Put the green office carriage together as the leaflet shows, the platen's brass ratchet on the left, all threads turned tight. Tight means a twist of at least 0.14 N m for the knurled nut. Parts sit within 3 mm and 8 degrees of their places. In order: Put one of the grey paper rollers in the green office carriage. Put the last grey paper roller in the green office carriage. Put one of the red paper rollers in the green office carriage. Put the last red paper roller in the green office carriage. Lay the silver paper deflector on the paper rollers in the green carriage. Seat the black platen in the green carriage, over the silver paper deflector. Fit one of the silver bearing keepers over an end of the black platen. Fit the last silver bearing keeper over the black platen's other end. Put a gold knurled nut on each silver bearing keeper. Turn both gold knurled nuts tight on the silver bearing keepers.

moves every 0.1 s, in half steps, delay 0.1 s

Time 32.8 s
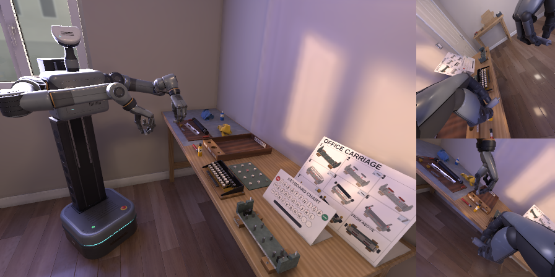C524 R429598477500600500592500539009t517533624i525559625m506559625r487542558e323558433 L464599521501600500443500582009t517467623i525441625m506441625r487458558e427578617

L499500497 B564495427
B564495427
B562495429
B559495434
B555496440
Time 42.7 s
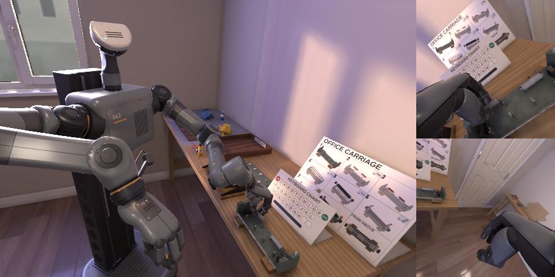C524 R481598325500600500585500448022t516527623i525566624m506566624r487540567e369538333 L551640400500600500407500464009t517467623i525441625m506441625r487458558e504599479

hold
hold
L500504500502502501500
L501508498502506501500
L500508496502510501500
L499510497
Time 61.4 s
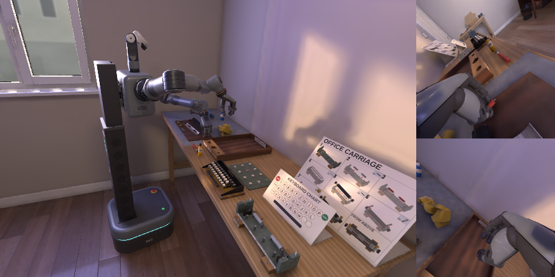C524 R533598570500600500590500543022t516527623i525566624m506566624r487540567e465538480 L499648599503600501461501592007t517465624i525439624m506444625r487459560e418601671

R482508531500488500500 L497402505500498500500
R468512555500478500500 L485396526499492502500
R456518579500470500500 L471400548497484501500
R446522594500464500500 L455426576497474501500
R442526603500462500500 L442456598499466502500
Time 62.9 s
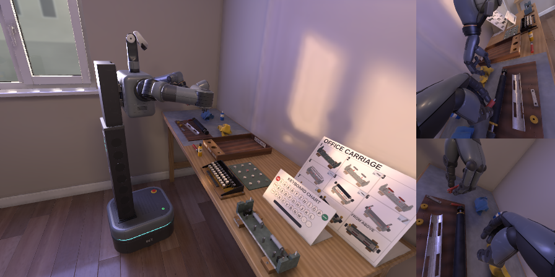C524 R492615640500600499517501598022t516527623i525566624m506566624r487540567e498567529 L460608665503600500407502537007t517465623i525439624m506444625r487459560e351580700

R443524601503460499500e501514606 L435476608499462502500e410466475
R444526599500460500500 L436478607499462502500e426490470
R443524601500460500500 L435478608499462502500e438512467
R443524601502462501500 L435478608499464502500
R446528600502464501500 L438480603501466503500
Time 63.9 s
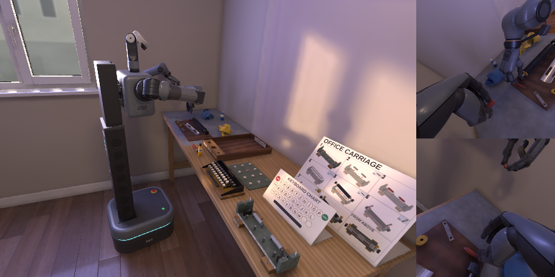C524 R464637688500600499454500589022t516527623i525566624m506566624r487540567e483578579 L431597714501600499402501480007t517466623i525439624m506444625r487459560e326581688

R505522498500500500500
hold
hold
hold
hold
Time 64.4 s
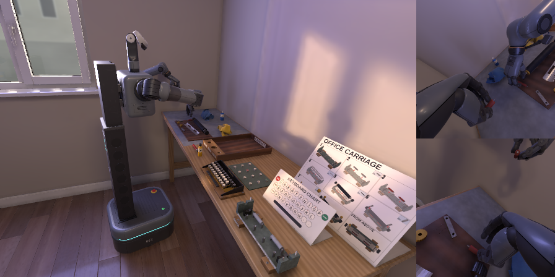C524 R465641688500600499454501589022t516527623i525566624m506566624r487540567e482580580 L431597714500600500402500480007t517466623i525439624m506444625r487459560e326581689

hold
hold
R498500499
R498504499
R499510497502500501500
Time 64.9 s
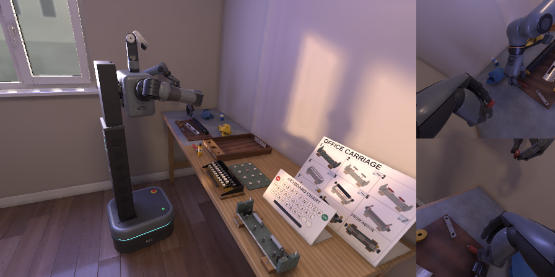C524 R465641688500600500454500589022t516527623i525566624m506566624r487540567e482580579 L431597714500600500402500480007t517466623i525439624m506444625r487459560e326581689

R500512496
R500512496
R500510496502502501500
R499510497
R501512498
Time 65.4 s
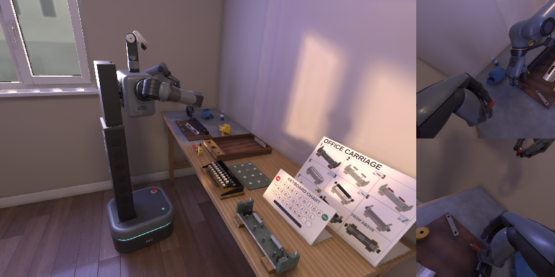C524 R464644687499600501455499589022t516527623i525566624m506566624r487540567e483582578 L431597714500600500402500480007t517466623i525439624m506444625r487459560e326581689

R501512498
R499510497
R499510497e500498500
R500512500
R502510501
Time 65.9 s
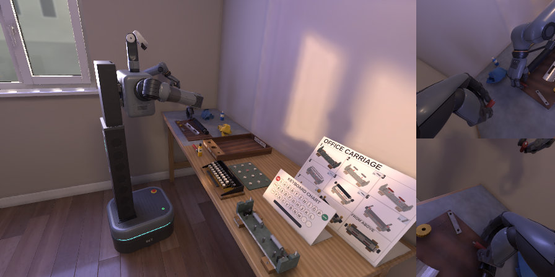C524 R465647687499600501455499589022t516527623i525566624m506566624r487540567e482583578 L431597714500600500402500480007t517466623i525439624m506444625r487459560e326581689

R498512499
R500512500
R500512500
R501510498
R501510498
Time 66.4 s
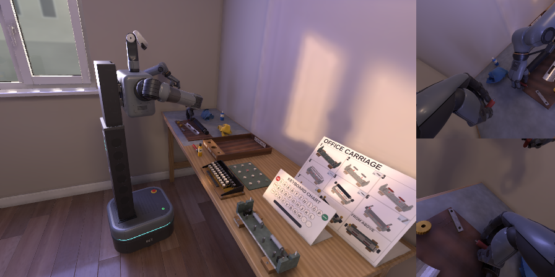C524 R464651687499600501455499589022t516527623i525566624m506566624r487540567e481584578 L431597714500600500402500480007t517466623i525439624m506444625r487459560e326581689

R500500500
Lt499496500i500502500m500505498
Rt501500500
hold
hold
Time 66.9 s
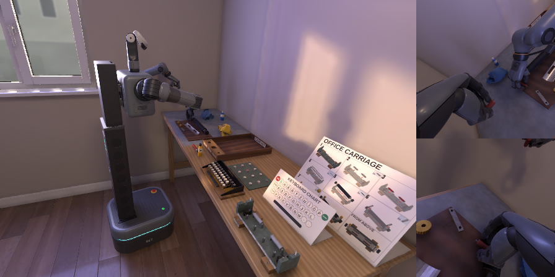C524 R464651687499600501455499589023t517527623i525566624m506566624r487540567e481584579 L431597714500600500402500480007t517466624i525440624m506445625r487459560e326581689

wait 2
R500502500
Rt500502500i500498500m500498500
Rt500504500i500496500m500495500
hold
Rt500505500i500496500m500495500
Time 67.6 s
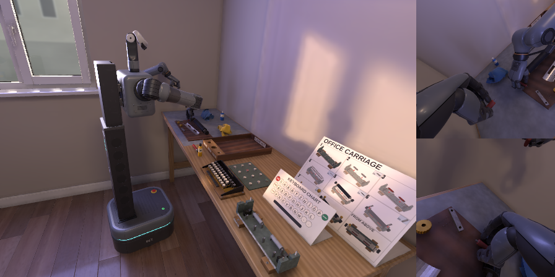C524 R464651687499600501455499589020t517528623i525565624m506564624r487540567e481584579 L431597714500600500402500480007t517466624i525440624m506445625r487459560e326581689

Rt500505500i500496500m500495500
R500504500i500496500m500495500
Rt500505500i500496500m500495500
Rt500506500i500496500m500495500
R500504500t500504500i500495500m500499500
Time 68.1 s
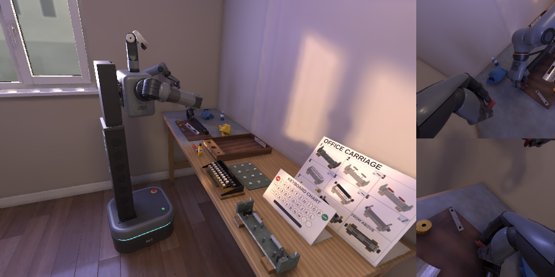C524 R464650687499600501455499589009t517531624i525558625m506557625r487540567e481584579 L431597714500600500402500480007t517466624i525440624m506445625r487459560e326581689

Rt500502499i500495500m500501499
Rt500505499i500499500m500498499
Rt501509498i500499499m500495499r500500499
Rt501510498i500499499m500495499r500500497
Ri500498499
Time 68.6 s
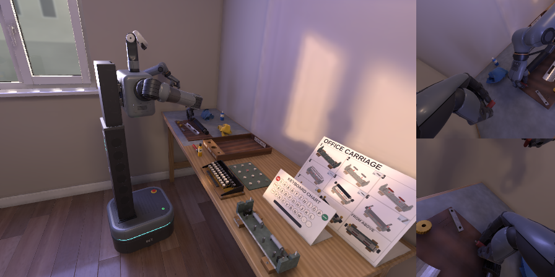C524 R464650687499600501455499589007t516533624i524557625m506555625r487540566e481584579 L431597714500600500402500480007t517466624i525440624m506445625r487459560e326581689

Ri500497499r500500497
Rr500500497
hold
hold
R500504500r500501498
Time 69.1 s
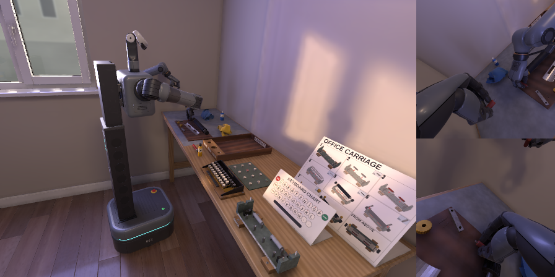C524 R464650687499600501455499589006t516533624i524556625m506555625r487541561e481584579 L431597714500600500402500480007t517466624i525440624m506445625r487459560e326581689

R500502500
hold
R500498500
R500482500
R502460501
R503428499
R502404496500504500500
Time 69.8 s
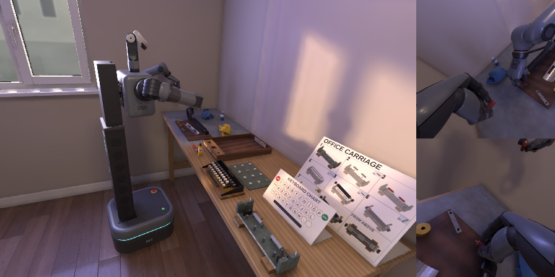C524 R465644687499600501455499589006t517533624i524557625m506555625r487541560e483581577 L431597714500600500402500480007t517466624i525440624m506445625r487459560e326581689

R510388485500516500500e534446472
R518392469500530500500e540444455
R529412447500546500500
R538434432499560502500
R541448427499566502500
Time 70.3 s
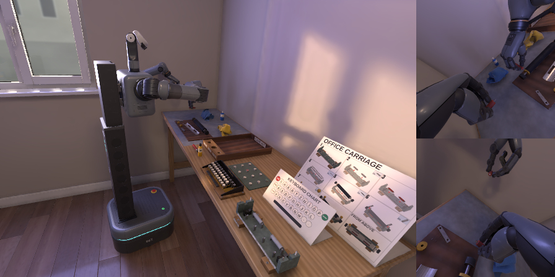C524 R470617678500600501482499598006t517533624i524557625m506555625r487541560e494569563 L431597714500600500402500480007t517466624i525440624m506445625r487459560e326581688

R540452428499566502500
R540452428498568499500 Lt500495499m500503499
R543454428498568499500
R540456433497564501500e509472460
R536460437497556501500
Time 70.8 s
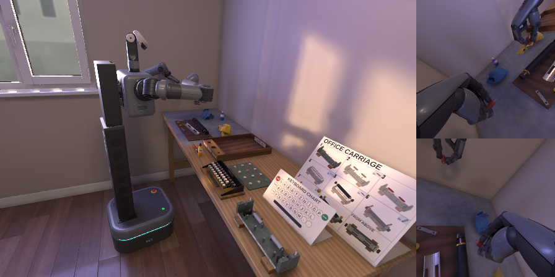C524 R481604658500600501544499590006t517533624i524557625m506555625r487541560e498563547 L431597714500600500402500480007t517466624i525440624m506445625r487459560e326581689

R528470453498542499500
R519482471498530499500
R509492487
R503498495497504501500t500507498m500495497
hold
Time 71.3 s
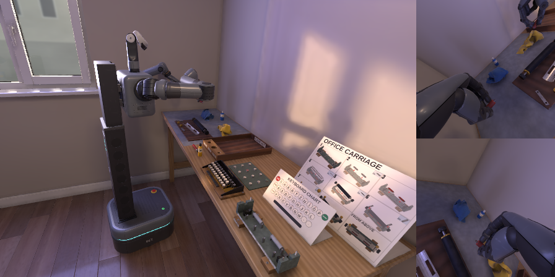C524 R486598649500600500568500573006t517533624i524557625m506555625r487541560e499561544 L431597714500600500402500480007t517466624i525440624m506444625r487459560e326581689

hold
hold
B498500498
B492500492
B484500482
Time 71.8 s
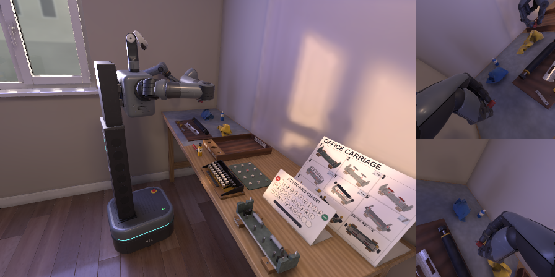C524 R487598649500600499568500573006t517533624i524557625m506555624r487541560e499561544 L431597714500600500402500480007t517466624i525440624m506444625r487459560e326581688

B475501472
R496496494 L496496494 B467501464
L498496495 B460502458
B454502451
B447503445
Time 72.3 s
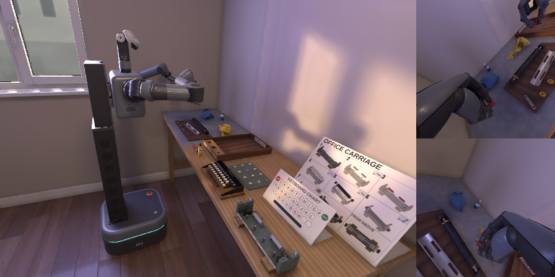C524 R480598626500600499577501564006t517533624i524557625m506555624r487541560e474561517 L434597698500600500400500493007t517466624i525440624m506444625r487459560e326581686

R496498498 L498498499 B442503440
B437504435
B435504432
L498500499 B433504430
R500500500 B432505429
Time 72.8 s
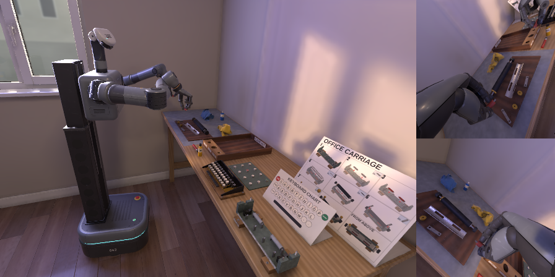C524 R459598586500600499590500543006t517533624i524557625m506555624r487541560e425561481 L431597667500600500402500518007t517466624i525440624m506444625r487459560e324581683

L499500502 B432505428
B432505430
B433505432
R496498503 B437504436
B441504441
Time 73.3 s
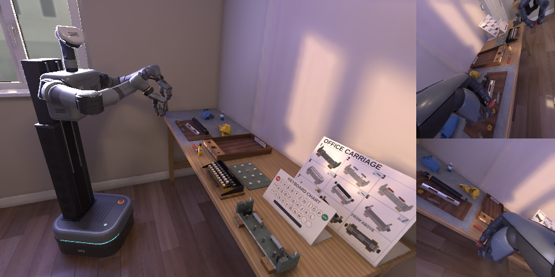C524 R424598549500600500599500516006t517533624i524557625m506555624r487541560e364561457 L420597634500600500410500544007t517466624i525440624m506444625r487459560e322581679

B446503445
B453503451
R504502502 L502502501 B459502458
B466502465
B474502473
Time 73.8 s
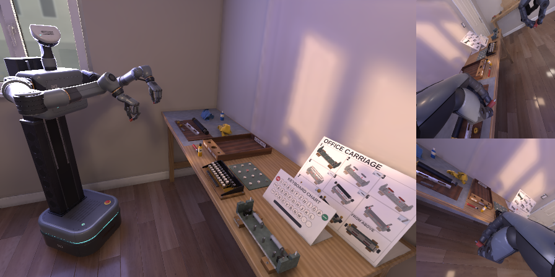C524 R394598530500600500600500497006t517533624i524557625m506555624r487541560e320561452 L406597614500600500421500561007t517466624i525440624m506444625r487459560e319581677

R504500502 B482501482
R506502501500500500500 L504502502 B490501492
B499501496
B508501489
B518501476
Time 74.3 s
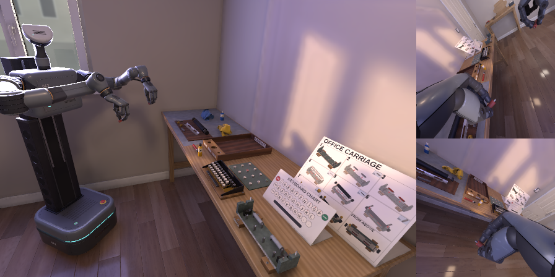C524 R386598527500600499600500492006t517533624i524557625m506555624r487541560e312561452 L403597611500600500424500564007t517466624i525440624m506444625r487459560e319581677

R503502495 L504502496 B527500459
L506502492 B535499445
B542498435
R501502494 B549497429
B554496423
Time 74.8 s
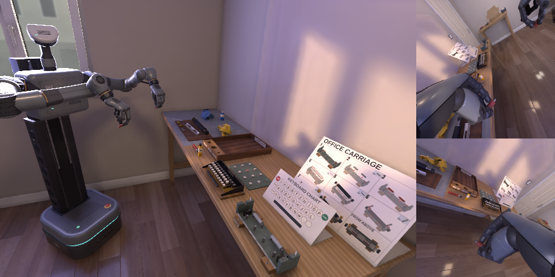C524 R396598500500600499597500477006t517533624i524557625m506555624r487541560e310561435 L425597581500600500434500575007t517466624i525440624m506444625r487459560e357581655

L501500494 B557495420
B560494418
B561494419
B560494423
L497498501 B557494427
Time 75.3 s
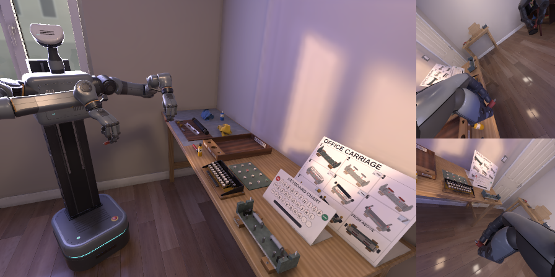C524 R400598448499600500586500450006t517533624i524557625m506555624r487541560e298561411 L451598516500600500459500591007t517466624i525440624m506444625r487459560e408581607

B554495432
B548496443
B542496452
L499498506 B533497460
B525497472
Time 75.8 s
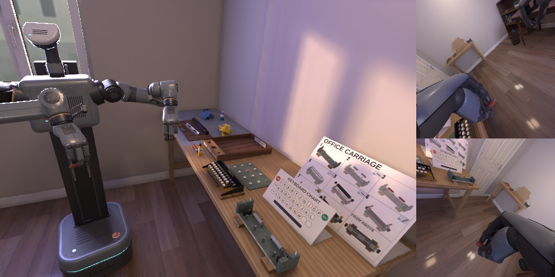C524 R391598405499600500572500430006t517533624i524557625m506555624r487541560e284561395 L458598459500600500483500598007t517466624i525440624m506444625r487459560e437581562

R499496506 B516498484
R503496508 L498498508 B507498495
L500498509 B504498505
B509498513
B518498523
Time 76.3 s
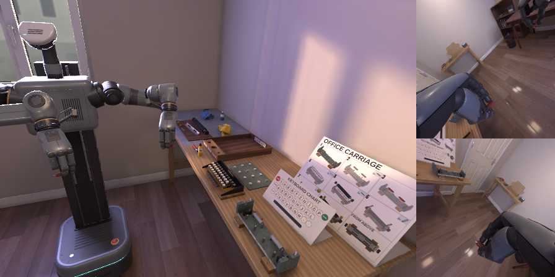C524 R391598398500600500569500428006t517533624i524557625m506555624r487541560e286561390 L458597449500600500486500599007t517466624i525440624m506444625r487459560e440581555

B526499537
L504504491 B533500552
R505504498 L504502500 B539501565
B544502572
R504500504 L503502504 B548503579
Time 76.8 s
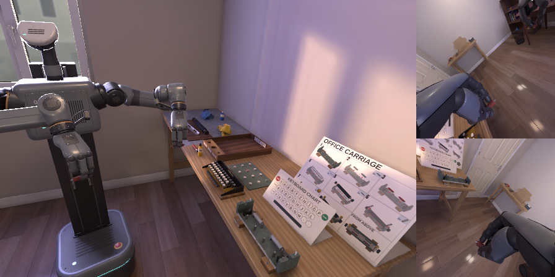C524 R414598393500600500578500438006t517533624i524557625m506555624r487541560e314561370 L474597453500600500473500596007t517466624i525440624m506444625r487459560e441581556

L502502501 B553504583
B556505586
B559506587
B560507588
L503500504 B560507585
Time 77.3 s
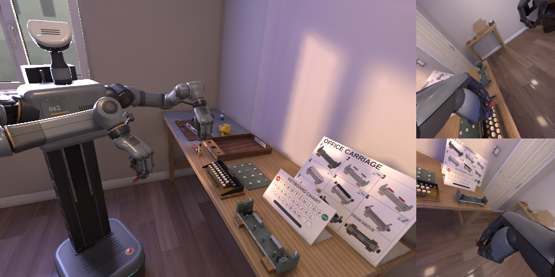C524 R460598399500600500593500463006t517533624i524557625m506555624r487541560e374561348 L500597475500600500446500584007t517466624i525440624m506444625r487459560e438582564

B559507582
B557506576
B553506570
B551505564
B546505557
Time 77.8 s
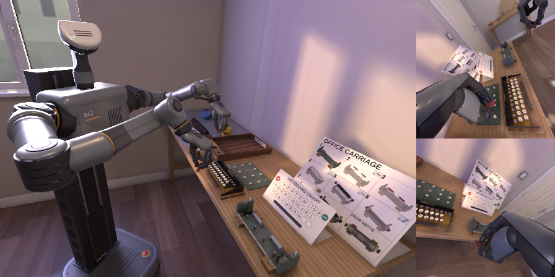C524 R504598420500600500600500493006t517533624i524557625m506555624r487541560e435561345 L519597504500600500423500564007t517466624i525440624m506444625r487459560e434582570

R498498499 L498500499 B540504548
B533504540
L496496498 B526503530
B518503519
R496498498 L496498498 B511502509
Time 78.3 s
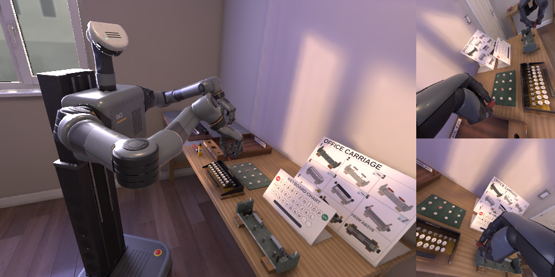C524 R527598437500600499599500511006t517533624i524557625m506555624r487541560e468561350 L528598523500600500413500550007t517466624i525440624m506444625r487459560e432581572

hold
L497498496
R496498498
hold
hold
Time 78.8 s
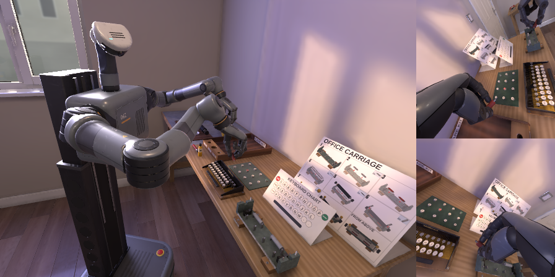C524 R528598437500600500599500511006t517533624i524557625m506555624r487541560e469561350 L529597522500600500413500549007t517466624i525440624m506444625r487459560e434581572

hold
hold
hold
hold
hold
